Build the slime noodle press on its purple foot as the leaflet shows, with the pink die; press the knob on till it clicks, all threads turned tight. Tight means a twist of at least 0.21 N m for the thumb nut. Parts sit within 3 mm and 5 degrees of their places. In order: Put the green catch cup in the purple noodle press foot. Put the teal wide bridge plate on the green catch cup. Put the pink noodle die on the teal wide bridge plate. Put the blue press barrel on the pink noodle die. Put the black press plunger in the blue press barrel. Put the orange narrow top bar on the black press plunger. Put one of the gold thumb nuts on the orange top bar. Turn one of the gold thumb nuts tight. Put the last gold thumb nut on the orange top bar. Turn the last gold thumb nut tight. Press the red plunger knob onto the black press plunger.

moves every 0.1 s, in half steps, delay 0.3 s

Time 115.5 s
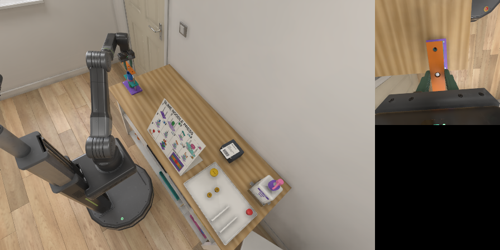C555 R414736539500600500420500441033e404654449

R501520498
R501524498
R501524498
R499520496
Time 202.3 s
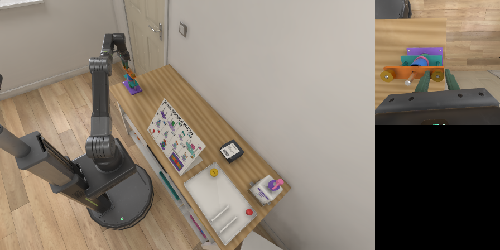C555 R405744550500600500420500560038e399671459

R501496496500388500500
R501498498500388500500
R501498498501386498500
R499498497501386498500
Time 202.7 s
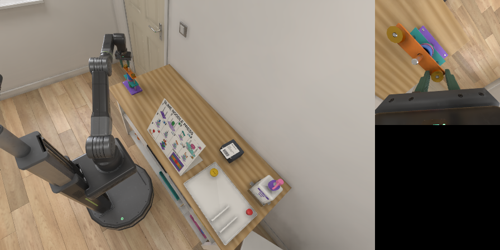C555 R405744550500600500401500489038e399670458

R499498497500388500500
R499498497500388500500
R501496496502388501500
R499496496502394501483
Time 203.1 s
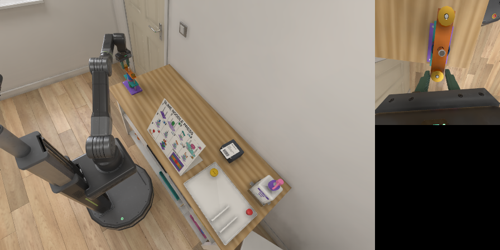C555 R405744550500600500452500412038e399671459

R499498496500434500500
R499500497
R501498498500496500500
hold
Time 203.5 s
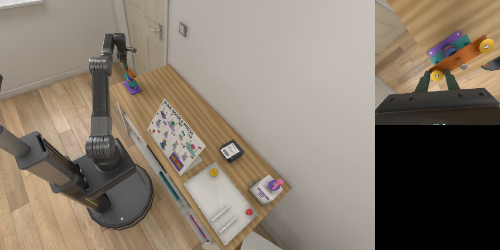C555 R405744550500600500529500404038e399671458

hold
hold
R499496496500502500491
hold
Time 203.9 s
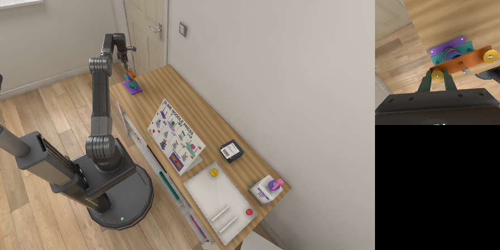C555 R405744550500600500533500406028e399671459

hold
R501496496500542500500
R501496496500586500500
R501496496500602500500
R501496496500604500500
R502496494500604500500
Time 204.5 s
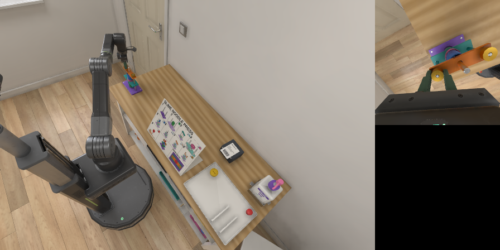C555 R405744550500600500512500401028e399671459

R500496494500604500500
R500496494498604499500
R500496494498602499500
R500496494500602500500
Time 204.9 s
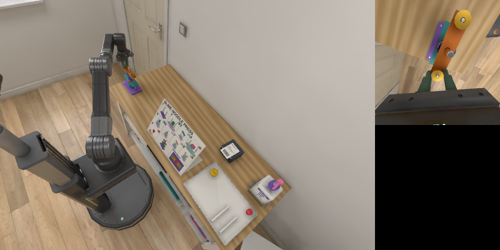C555 R405744551500600500439500421028e399670458

R500496494500604500500
R499496496500604500500
R499498496499604502500
R499498496499602502500
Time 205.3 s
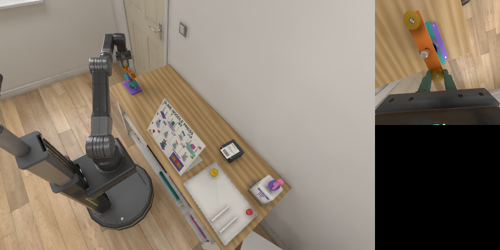C555 R405744550500600500401500486028e399670458

R499496496499598502500
R499496496499586502500
R499496496499574502500
R499496496500568500500
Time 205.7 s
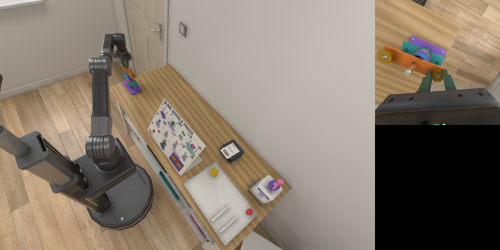C555 R405744550500600500414500551027e399671458

R499496496500566500500
R499498496500566500500
R501498496500566500500
R501498496500550500500
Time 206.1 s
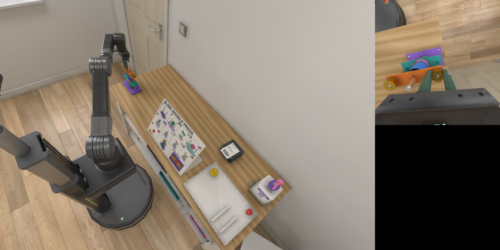C555 R405744550500600500461500592028e399671458

R501498496500534500500
R502498494500526500500
R502498494500524500500
R502498494500522500500
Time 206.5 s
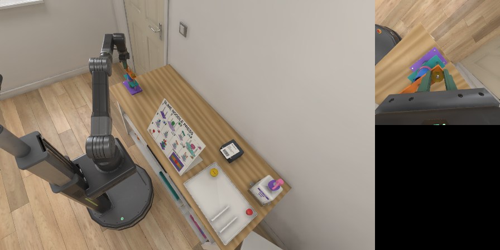C555 R405744551500600500497500600030e399671459

R500498494500520500500
R499498496500512500500
hold
hold
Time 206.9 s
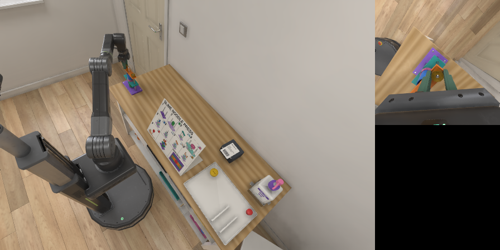C555 R405744551500600500515500599029e399671458

R499498496500516500500
R499498496500530500500
R499498496500536500500
R500498494500536500500
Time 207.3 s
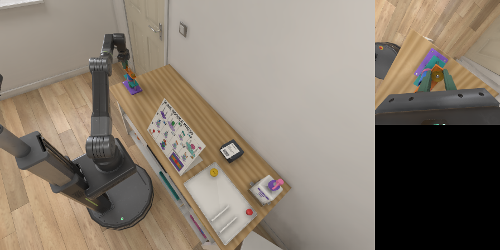C555 R405744551500600500521500598028e399671458

R499498496500498500500
R499498496500482500500
hold
hold
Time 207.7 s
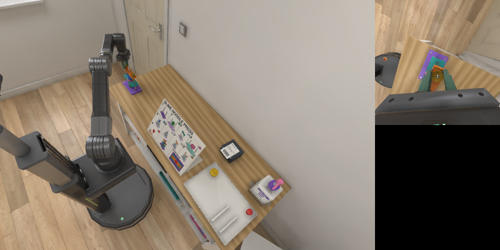C555 R405744551500600500543499590028e399670458

hold
R499498497500500500510
hold
hold
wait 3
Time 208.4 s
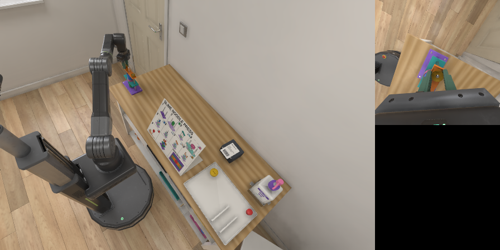C555 R405744551500600500536500593027e399671458

hold
hold
R502472494500498500500
R508444490500496500500
R526420473503486497500
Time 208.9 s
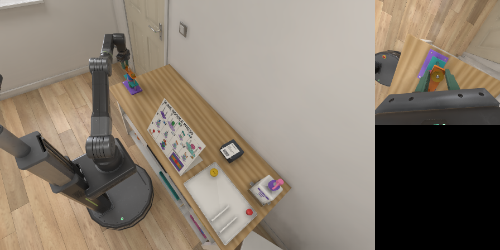C555 R405744551500600500537500593037e399671459

R544416455506474494500
R560434444516466490500
R570462439523462488500
R575474432530460487503
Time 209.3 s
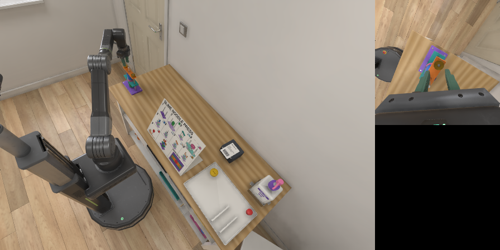C555 R410729546502600503526497596037e402659452

R585472427538454481500
R594470419542450474500
R601468411540448467500
R603468405531448462504
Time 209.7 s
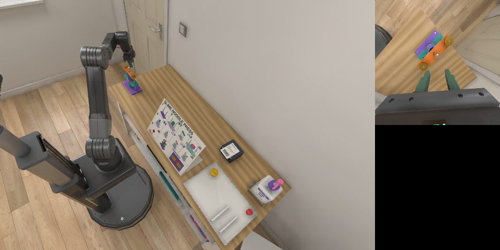C555 R424723534507597522499478597037e407640437

R604472399514450458500
R606476396495454456500
R608478394485458457500
R608480394480460460500
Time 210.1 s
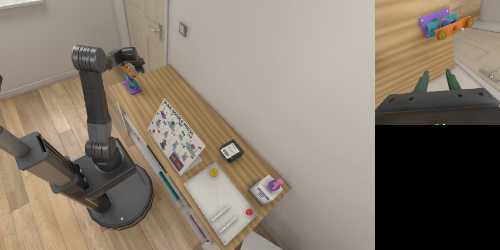C555 R446717514516584551454460579041e414621411

R609482392477460461500
R609484392475460460503
R609484392473462462500
R607486390470464463500
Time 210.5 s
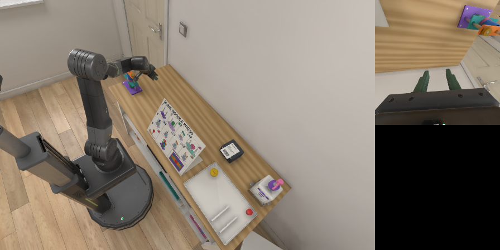C555 R470712491525583549422488561041e419615394

R607488390469466465500
R609490391467466466500
R609492391466466470500
R607494390465466472500
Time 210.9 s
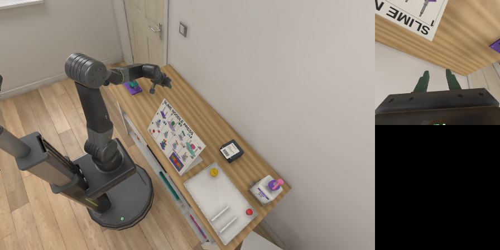C555 R496709465537584540408525531044e422612382

R607494390464468474500
R606498387463470477500
R604504387463472479500
R604510387464474482500
